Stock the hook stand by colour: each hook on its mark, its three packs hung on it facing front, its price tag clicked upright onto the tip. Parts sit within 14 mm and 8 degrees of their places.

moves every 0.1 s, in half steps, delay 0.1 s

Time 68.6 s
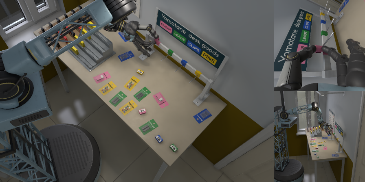C560 R532756486594521474473594480019t500477675i530595676m500519678r470596676e486652432

Ri500506497r500504498
Rr500504498
hold
hold
R503502502502504504500i500502499r500502499
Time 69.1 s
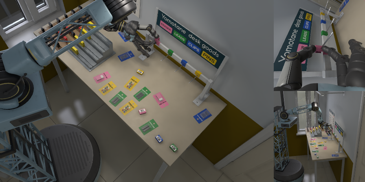C560 R532756486594521474473594480019t500477676i530601673m500519679r470601674e486652432

R507502505506506509500
R508504506506508512500
R509506504506506512500
R507512505504504508500
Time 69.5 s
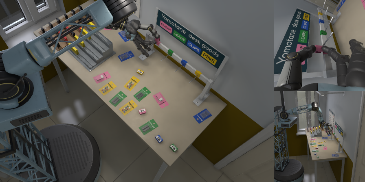C560 R533756487592527472468593483019t500477676i530602673m500519679r470602673e487652431

R505518503
R500524503
R500526500
R498526499t500504498
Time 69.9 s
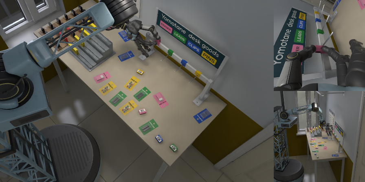C560 R534760488590530470464592486015t500478676i530602673m500516677r470602673e488654431

R501522498t500504499m500496499
R500514500
hold
Rt500506498i500499500r500499500
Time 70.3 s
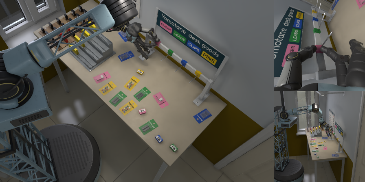C560 R534764488591530470465592486011t500479675i530602673m500513676r470602673e488657432

Rt500507498i500496502m500496499r500496502
Rt500506498i500497502r500497502
Rt500502499i500500501m500499499r500500501
Rt500499500i500502499m500501500r500502499
hold
Rt500499500m500502500
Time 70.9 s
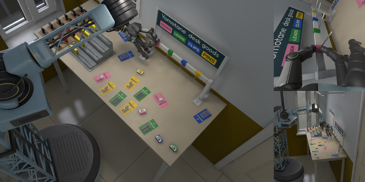C560 R534764488591530470465592486011t500478676i530601674m500512676r470601674e488657432

Rt500499500i500501499r500501499
Rt500497500m500505500
Rt500495500i500508495m500509501r500508495
Rt500495500i500514491m500509502r500514491
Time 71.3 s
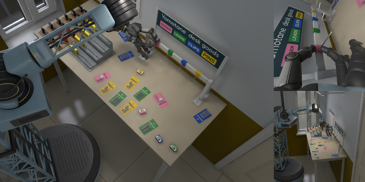C560 R534764488591530470464592486015t500476676i530602673m500514676r470602673e488657432

Rt500497500i500515490r500515490
R497498500t500499500i500513491m500504501r500513491
R488494504t500498499i500510493m500506500r500510493
R475488507t500499500i500508494m500505500r500507494
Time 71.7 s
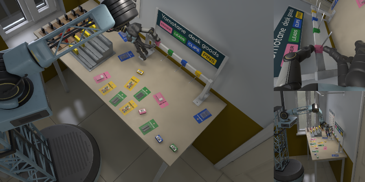C560 R534764488591530470464592486028t500471676i530617663m500523678r470616663e488657432

R469486510r500504496
R472488509
R482492505r500505496
Rr500505496
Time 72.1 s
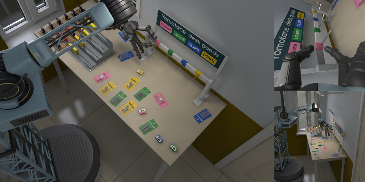C560 R529762489591531471464592486034t500470676i530624657m500527678r470620661e487656433

hold
Rr500503497
R497498500
R483494493
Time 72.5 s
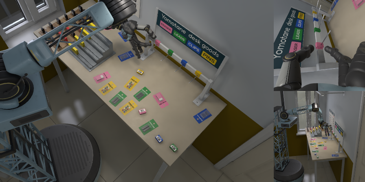C560 R528762490591530470464592486034t500470676i530624657m500528678r470624658e487656434

R464488482t500498500m500502500e488474506
R448484469503494502500t500496500m500504500e490456493
R445484460509488508500m500504500
R466494447516478516500t500497500
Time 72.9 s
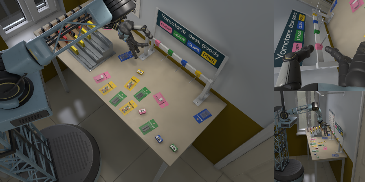C560 R521760487591531472464592486037t500469676i530624657m500529678r470625657e485651434

R487504442522470520500
R500510441526466523500
R501512442526464523500e520434380
R503514439524466524500e514438378
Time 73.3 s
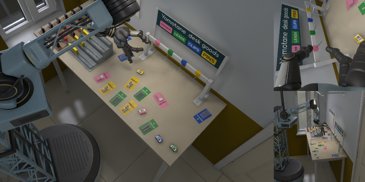C560 R517760478590542491457590490042t500466676i530624657m500532678r470625657e490639416

R506518439522468525500
R511520439520470524500
R515524440518472523500
R517526441517472524500
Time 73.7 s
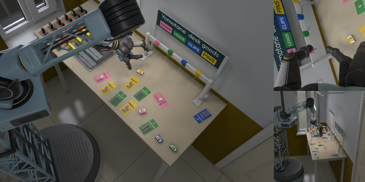C560 R518764466580556521444582494043t500466676i530624657m500532678r470625657e493630391

R521528439513472526500
R530534433511472530500
R535540429506472533500
R540546428499472536500e483502371
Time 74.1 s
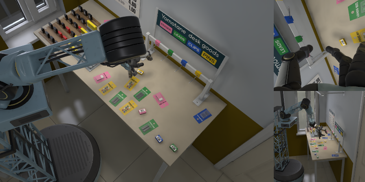C560 R522770454564566540431572490043t500466676i530624657m500532678r470625657e495628363

R542546432494474537500e483504398
R542546436488476538500e486490454
R541546441485478539500e490472522
R538540453482482533500e494464571
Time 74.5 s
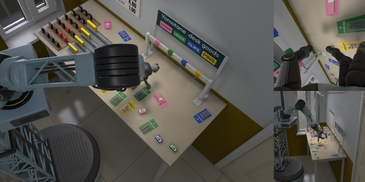C560 R528778442541578547420556478043t500466676i530625657m500532678r470625657e492628344

R533534460479486530500
R531528466480488525500
R529528469478490524500
R527528472477492523500
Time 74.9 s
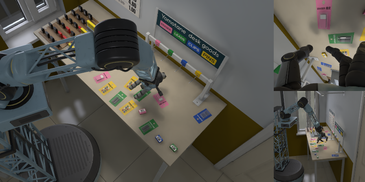C560 R534786433517590541413533463043t500466676i530625657m500532678r470625657e491623360

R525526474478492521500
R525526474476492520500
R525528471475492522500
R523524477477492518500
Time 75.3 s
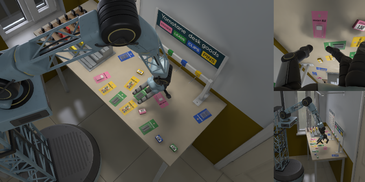C560 R539793426499596527412512453043t500466676i530625657m500532678r470625657e491624383

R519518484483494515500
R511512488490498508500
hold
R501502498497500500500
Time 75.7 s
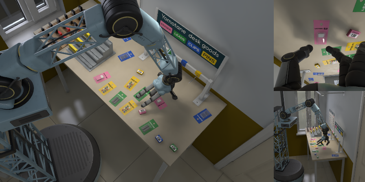C560 R543797423487598516414497449043t500466676i530625657m500532678r470625657e493630396

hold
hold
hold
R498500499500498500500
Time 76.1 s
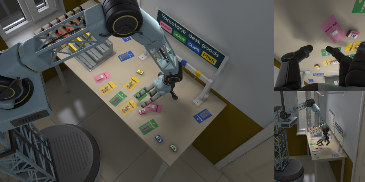C560 R543797422487598514414496449043t500466676i530625657m500532678r470625657e493631397

R496498495500492497500
R491498489498484496500
R485498483498474496500
R480498476496466495500
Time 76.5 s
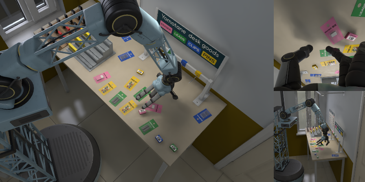C560 R542797421488598513418497443043t500466676i530625657m500532678r470625657e492630397

R476498471495458494500e493482493
R473496469493450493500e490480493
R471496468493448493500e490480498
R473498469495450494500
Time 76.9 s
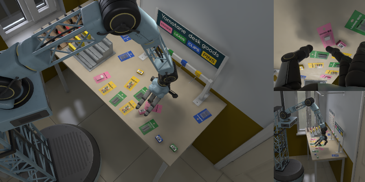C560 R538796416489599507436498423043t500466676i530625657m500532678r470625657e491627395

R477498474495456494500
R483498479496464495500
R488498486495474497500
R491500489497482498500
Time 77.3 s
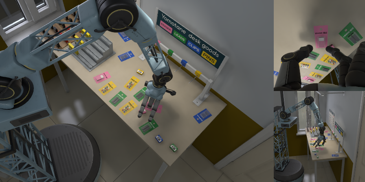C560 R533796410493600500466498406043t500466676i530625657m500532678r470625657e489623395

R493502495498490499500
R498500499
hold
hold
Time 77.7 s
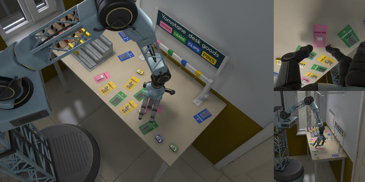C560 R532796408494600498472497404043t500466676i530625657m500532678r470625657e488622395

hold
hold
R498516499500498500500
R497532498500496500500
R495542497
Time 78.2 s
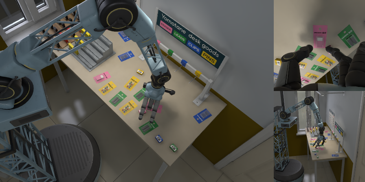C560 R532798408494600498473497404043t500466676i530625657m500532678r470625657e489623396

R498538496500498500500t500501500m500499500
R498532499t500504499m500496499r500499501
R500524500t500501500m500499500r500500501
hold
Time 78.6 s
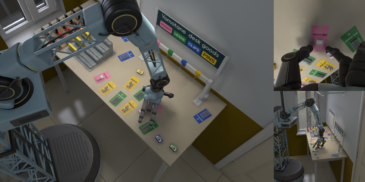C560 R531805408494600498474497403040t500467676i530625657m500530678r470625657e492629396

hold
R498502499t500499500
Rr500501499
Rt500502500m500499500r500501499
R500500500t500505500m500495500
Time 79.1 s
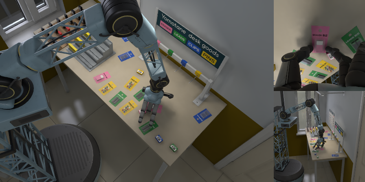C560 R531806408494600498474497403040t500468676i530625657m500530678r470624658e492630396

R500498500
Rt500505500
Rt500505500m500495500
Rt500501500m500498500
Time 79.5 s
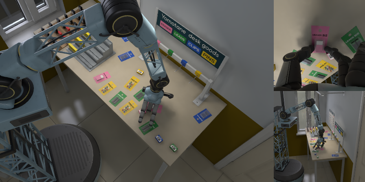C560 R531806408494600498474497403032t500472676i530625657m500527678r470623659e492630397

Rt500503499i500498501m500493498r500499500
R500496500t500506498i500494505m500488496r500496504
R499480502t500508497i500492507r500492506
R499460504501498496500t500509497i500492506m500487496r500492506
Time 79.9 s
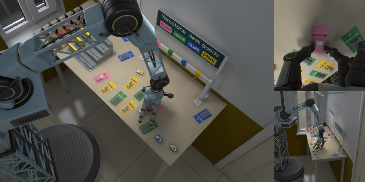C560 R531806408494600498474497403030t500472676i530622659m500525678r470620661e492630397

R497450515505492489500i500492506r500492506
R496450527509486480500i500492506r500492505
R495456538515482471500i500492505r500492505
R494462547518478464500i500492505r500494504
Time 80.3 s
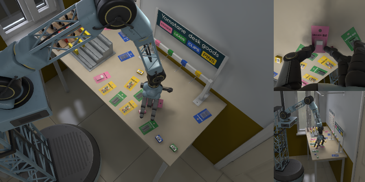C560 R531797411502600501479502402028t500473675i530613667m500525678r470611668e487621396

R492464550520472458500i500493504r500493504
R492464553520470453500i500493504e481470489
R491464555523468450500i500493504r500497502
R488468555521468449500i500494503r500497501e506502485
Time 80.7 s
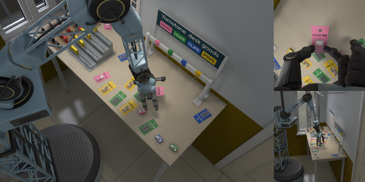C560 R531788423531593519504519402028t500473675i530603673m500525678r470601674e482613393

R489474551519470448500e526524462
R490478549519472448500i500497501r500499500e541544451
R488484548519472448500i500497501r500497501e555568438
R487484550519472445500i500497501r500496502e561590440
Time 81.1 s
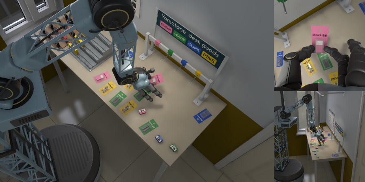C560 R529782434555574538532524408028t500473675i530597675m500525678r470599674e485616388

R485490550518472442500e562604467
R483494552518474442500
R480498554518478447500
R477502550515482450500
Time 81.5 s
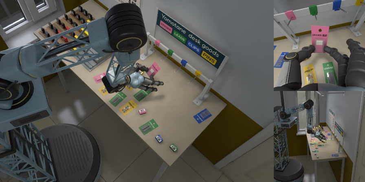C560 R526779444569545557557515419028t500473675i530595676m500525678r470595676e496633383

R478506543514486456500
R481508538513490463500
R487506530509494472500
R491504520508496479500
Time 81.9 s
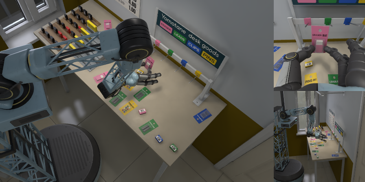C560 R522779453573520566567503426028t500473675i530595676m500525678r470595676e503654389

R492504511505496486500
hold
hold
hold
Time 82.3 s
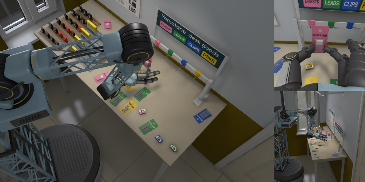C560 R521780455572513568568500427028t500473675i530595676m500525678r470595676e504661392

hold
R496500519e496504519
R491500538501502498500
R487500550502504497500
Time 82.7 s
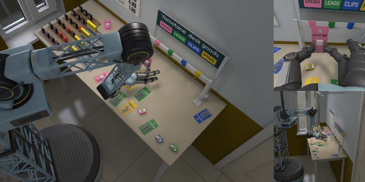C560 R521780456572512568568500427028t500473675i530595676m500525678r470595676e504661393

R491500545
R500500534
R512500528
R519502525
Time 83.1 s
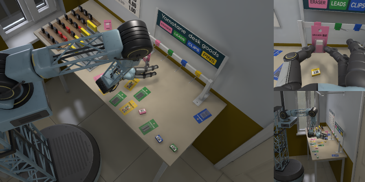C560 R520780466574511567567500426028t500473675i530595676m500525678r470595676e503664399

R524502524
R530502531
R536502535
R539504539
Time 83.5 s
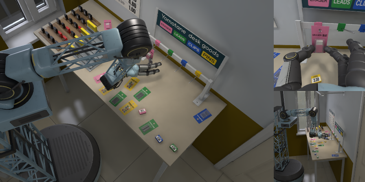C560 R525780472574510567567500426028t500473675i530595676m500525678r470595676e503664400

R536504535
R529506528
R522504520e495500518
R509502511e495500514
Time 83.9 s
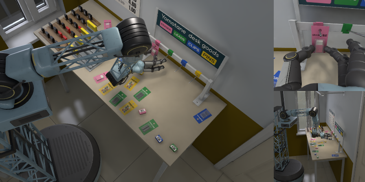C560 R532782479574510567567500426028t500473675i530595676m500525678r470595676e502664402

R502500504498500499500e497498508
Re500500500
hold
R500500500t500506498m500491497
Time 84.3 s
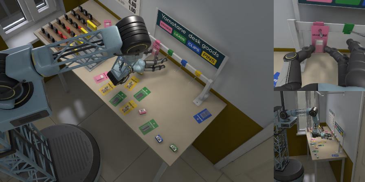C560 R533782480574510567567499426028t500473675i530595676m500525678r470595676e502664404

Rt500502499m500497499
Rt500499500m500501500
hold
Rt500499500m500501500
Rt500499500
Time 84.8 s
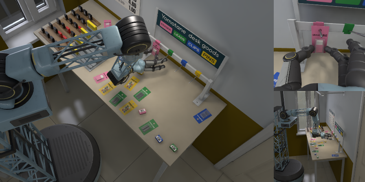C560 R533782480574510567567499426031t500472676i530595676m500527678r470595676e502664404

Rt500497500m500503500
Rt500496500
Rt500497500i500502499r500502499
Ri500515492r500515492
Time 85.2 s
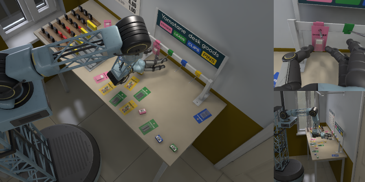C560 R533782480574510567567499426037t500469676i530595676m500529678r470595676e502664404

R498500499t500498500i500520489m500502500r500520488
R488500489t500496500i500520488m500505500r500520487
R479500478t500496500i500516489r500515489
R475500473i500511491m500503500r500511491
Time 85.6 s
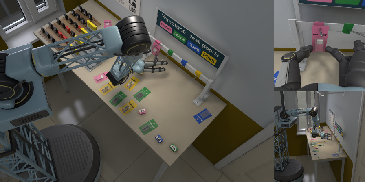C560 R532782478574511567567499426043t500466676i530615665m500532678r470615665e502664404

R477500477t500498500r500508494
R485500487i500504496
hold
hold
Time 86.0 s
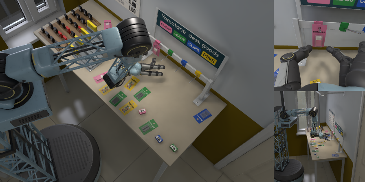C560 R528782474574511566567499426047t500464676i530624658m500534678r470625657e502664402

hold
hold
hold
hold
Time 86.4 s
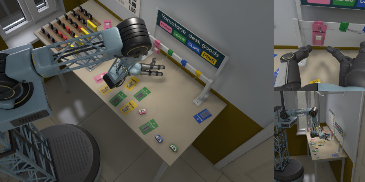C560 R528782474574511567567499426047t500464676i530624657m500534678r470625657e502664402

hold
hold
hold
hold
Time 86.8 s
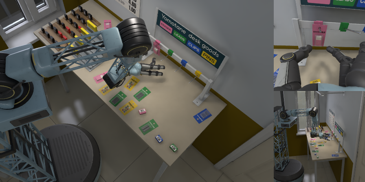C560 R528782474574510567567499426047t500464676i530624657m500534678r470625657e502664402

hold
hold
R488502496495504504500t500502500m500498500
R473504493490508508500t500503499i500499501m500495499
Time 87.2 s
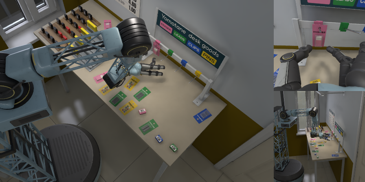C560 R528782474574511566567499426047t500464676i530624657m500534678r470625657e502664402

R456508489484514513500t500501500i500501500m500499500
R446512487480518518500t500502500i500500501m500497500
R434514483474522523500t500500501m500501500
R423516481467526526500i500499500m500501500
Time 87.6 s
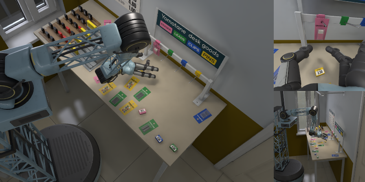C560 R519784472578526556559496419042t500466676i530625656m500531678r470624657e501660404

R416516478463526533500e481454521
R413518478462526537500i500503497e481452516
R412516473462522544500e477440508
R409518473463520550500i500505496e474432509
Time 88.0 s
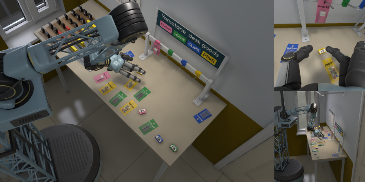C560 R504788467578551536547489413043t500466676i530620661m500532678r470624657e498652409

R406516474464514555500i500505496e475426494
R406514474469510559500i500503497
R406512471474506562500i500501499
R403512471477502564500
